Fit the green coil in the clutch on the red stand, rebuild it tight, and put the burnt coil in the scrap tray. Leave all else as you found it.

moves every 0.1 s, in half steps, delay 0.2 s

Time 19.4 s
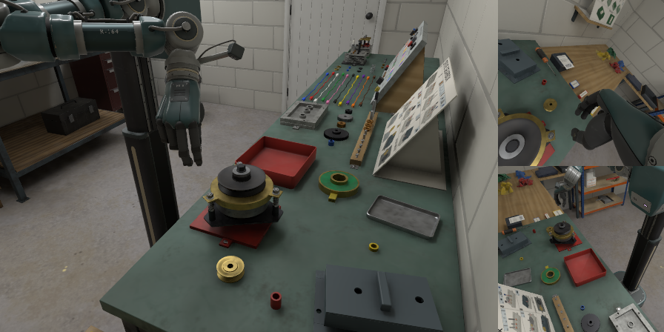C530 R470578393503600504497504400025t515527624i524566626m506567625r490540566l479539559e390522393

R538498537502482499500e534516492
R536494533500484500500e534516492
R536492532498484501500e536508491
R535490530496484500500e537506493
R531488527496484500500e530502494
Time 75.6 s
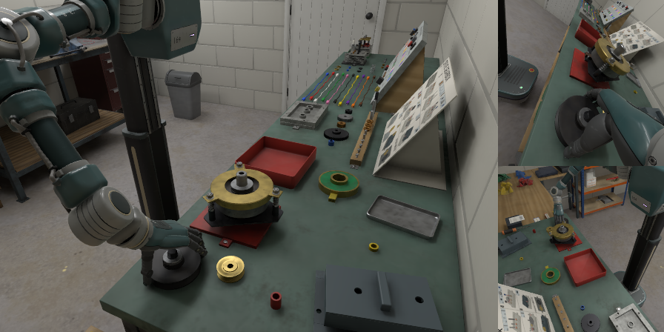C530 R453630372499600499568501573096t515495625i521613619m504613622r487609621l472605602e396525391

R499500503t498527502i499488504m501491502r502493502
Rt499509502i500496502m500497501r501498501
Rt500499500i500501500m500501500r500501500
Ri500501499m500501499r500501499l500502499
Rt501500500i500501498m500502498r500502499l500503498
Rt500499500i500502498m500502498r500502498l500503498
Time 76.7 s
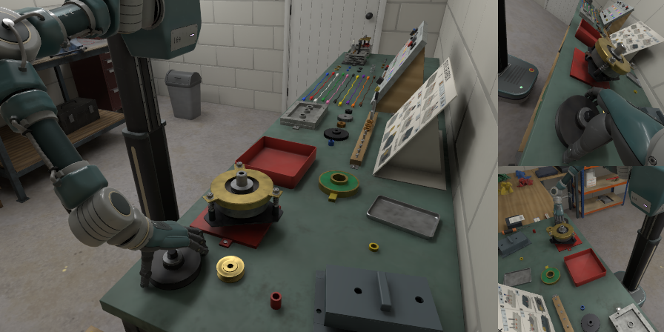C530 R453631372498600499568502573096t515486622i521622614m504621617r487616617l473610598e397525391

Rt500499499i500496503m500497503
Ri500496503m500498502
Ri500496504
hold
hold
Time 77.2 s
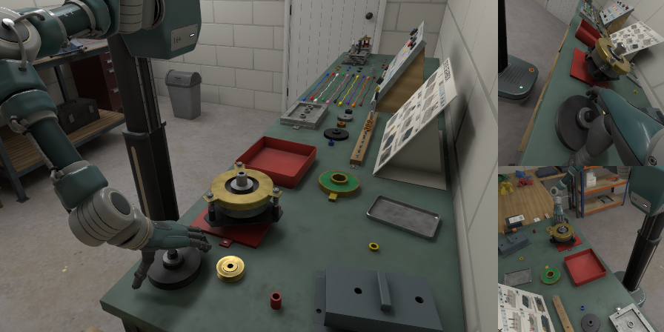C530 R453631372498600499568502573096t515473614i521623612m504621616r488621612l472618592e397525391

hold
hold
R497496504
R497490504
R499484503
R499474503
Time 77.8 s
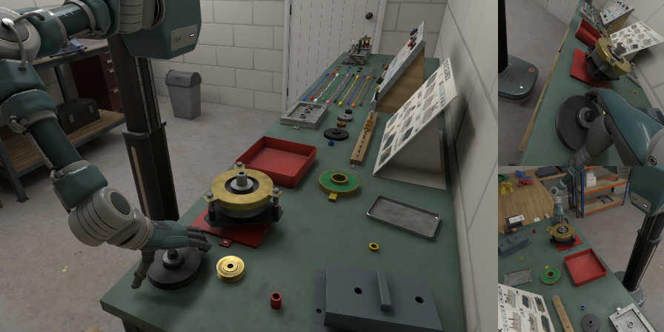C530 R453630372498600499568502573096t515473614i521621615m504621616r488621612l472618592e397525391

R500468504
R500474504
hold
hold
hold
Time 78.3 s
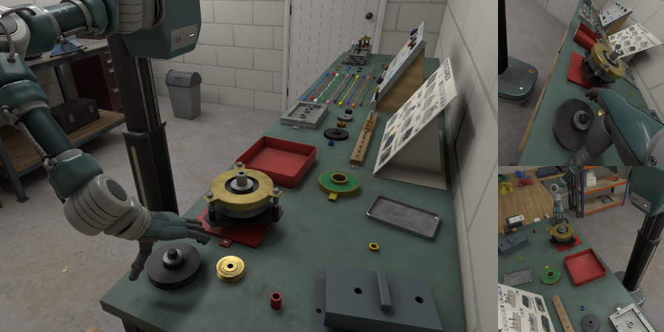C530 R453625372498600499568502573096t515473614i521621615m504621616r488621612l472618592e393523392

hold
R499474503
R499454503
R499458503
hold
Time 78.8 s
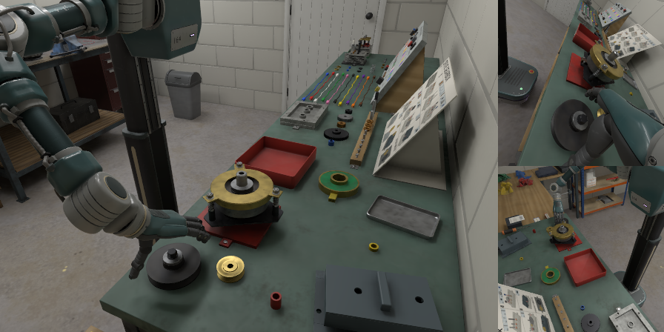C530 R453622372498600499568502573096t515473614i521621615m504621616r488621612l472618592e392523393

R499496503
hold
hold
Ri500499500
Rt500503503i501496503m501498502r499491503l500498502
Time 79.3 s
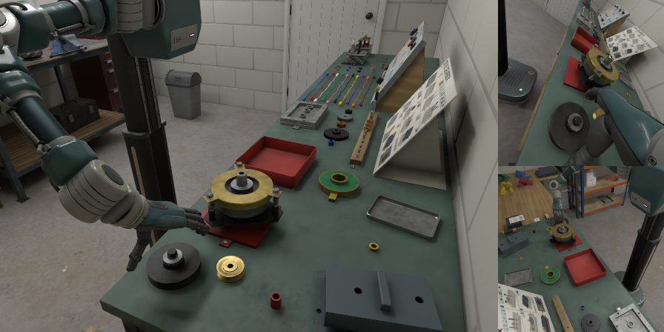C530 R453619372498600499568502573096t515473614i521621615m504621616r488621612l472618592e389522394

Rt502507506i502491507m501493505r499457504l501481512
Rt501511507i503487508m502488507r501427480l505441509
Rt501512506m502488507r503434455l507426481
Rt499508503i501493503r502464456l505447458
Rr501492473l503480460
Rr501499493l501498481
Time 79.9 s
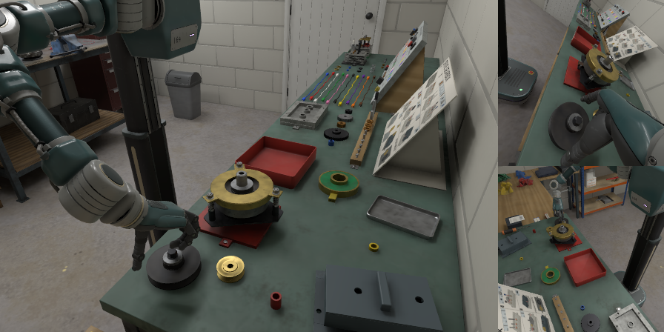C530 R453619372498600499568502573096t516485622i524605625m506609624r489543584l477547590e389522394

Rm500499500r500500498l501500494
R501486506500506500500t499511502i500494501m500494500r500500497l500500498
R504464513500518500500t499516502i500488501m500488500
R512432525500538500500t500515501i500488501m500488500
R518406538500562500500t500511500i500489500m500488500
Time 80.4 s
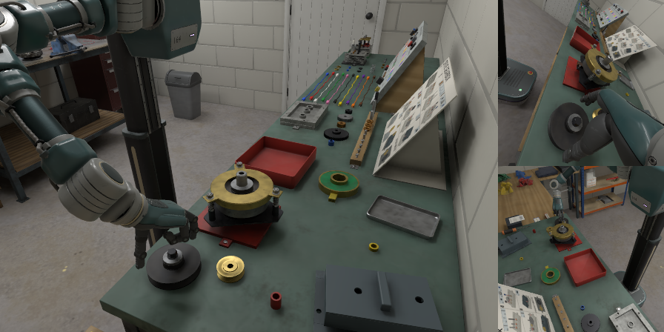C530 R453617372498600499570502571094t515493624i524602625m506603625r490540568l479539560e389522394

R526406548499574498500t500510500i500489500m500488500
R526428552499572498500t500512500i500489500m500488500
R527450551502564499500t500513500i500489500m500488500
R528462549503560501500t500510500i500489500m500488500
R530474548502554499500t500509500i500488500m500488500
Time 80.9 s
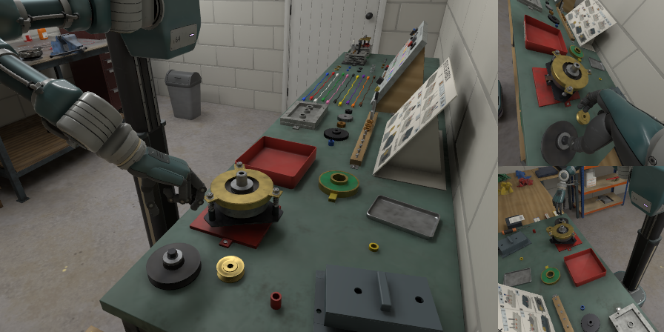C530 R459599382498600499596502526055t515513625i524583626m506583625r490540566l478539560e371516403

R528486549500548500500t500509500i500487500m500488500
R526492549500544500500t500503499i500497499m500498499
R526494549500544500500i500498500m500499500e503514496
R532494551502548499500t500503500i500498500m500497500e507540492
R538496555500554500500t501511498i499493499m500494499r500500499l500500499
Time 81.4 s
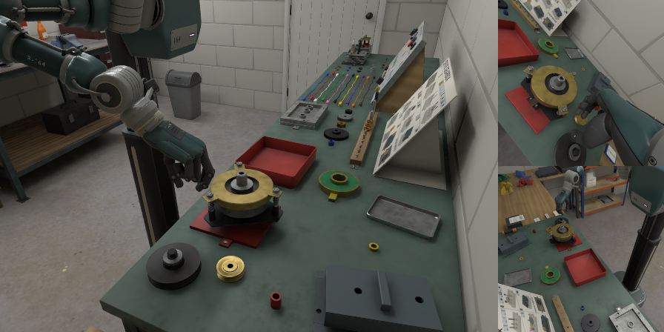C530 R465594393498600500599502484028t515525624i524568625m506569625r490540566l478539560e368510406

R542498558500558500500t502524493i498487496m499488496r500500497l501500497
R543500561500562500500t500501500i500499500m500499500r501500500l501500500
R550500569500568500500t500503500i500498500m500498500r500500499l501500500
R554500578497572499500t499488504i501506502m500505502r500500502l500500502e668522429
R557502584497578499500l500500501e711518439
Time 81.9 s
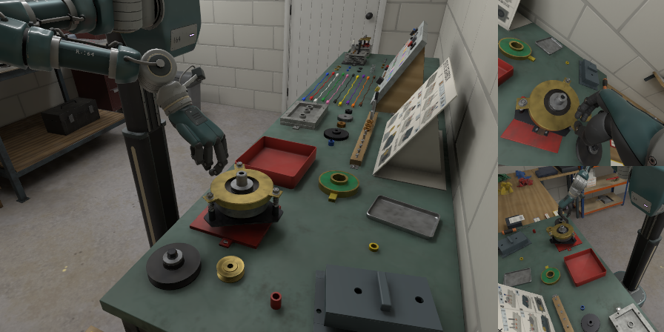C530 R475593407499600501580502440009t516538622i523560624m506562624r490540565l479539559e377518399

R551510582498582501500r500500501e733518466
R540520583501584502500e722534498
R527524569499574503500e673540518
R515526553499560503500e620542526
R503518530501538502500
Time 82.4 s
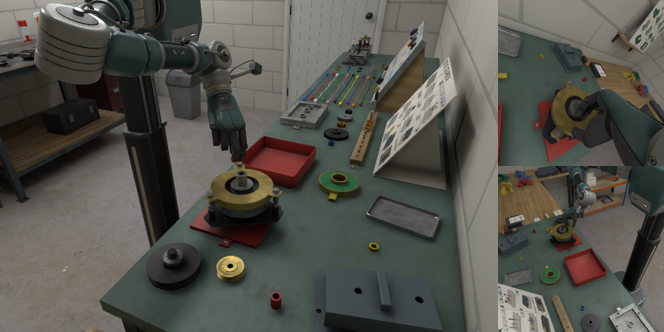C530 R488595427501600500525500403021t515529625i523564625m506565625r490540566l479539560e427524388

hold
hold
hold
R500500504
R500508504
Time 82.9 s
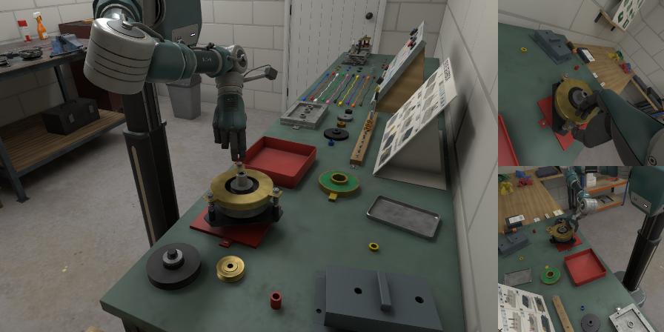C530 R489598431500600500503500400021t515529625i523564625m506565625r490540566l479539560e443530392

R500520504
R499530503
R499528503
R497520504t500506500i500496500m500496500
R500508504
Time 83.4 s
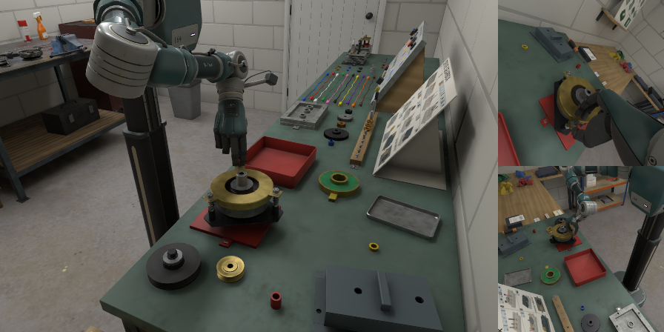C530 R489603432499600500503500400021t515529625i523564625m506565625r490540566l479539560e444532392

Rt500506500i500495500m500496500
Rt500505500i500495500m500496500
Rt500500499i500495500m500496500
Ri500495500m500496500
Ri500500499m500496500
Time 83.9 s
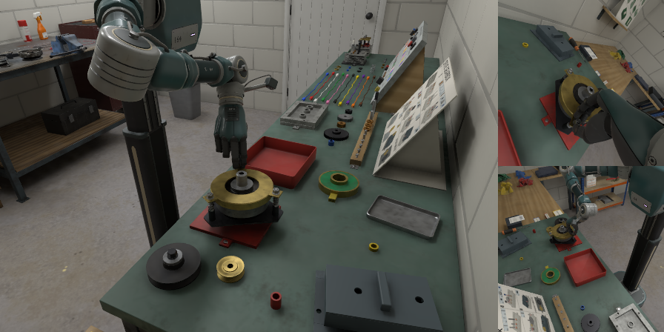C530 R489604432500600500503500400009t515535625i524559626m506560625r490540566l479539560e444533393

Rt500504499i500498499m501500500
Rt501510498i499496499m500499499r500500498l500500498
R497500504499496498500t501512497i499495499m500498498r500500497
R499500503499472498500i499495498m500496498r500500497l501500497
R498500501500440500500i499494498m500495498r500500497e457470485
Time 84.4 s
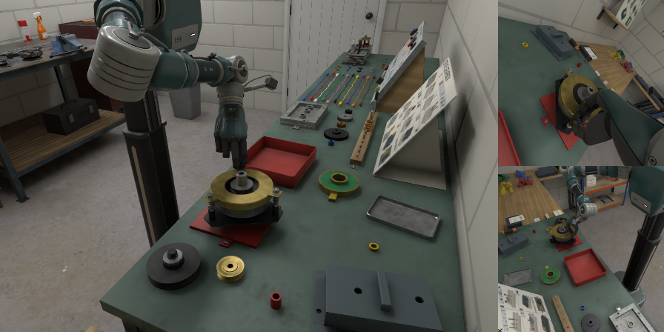C530 R489604432500600500503500400007t515535624i524557626m506558625r490540565l479539559e444533393

R498500501500408500500r500500497l501501497
R498500501500386500500r500500497
R497498504500374500500t501512497r500500497l500500498
R497500504500372500500t501513496m500495498r500500497l500500498e346462495
R499498503499386498500t501514495i499493497m500494497l500500498
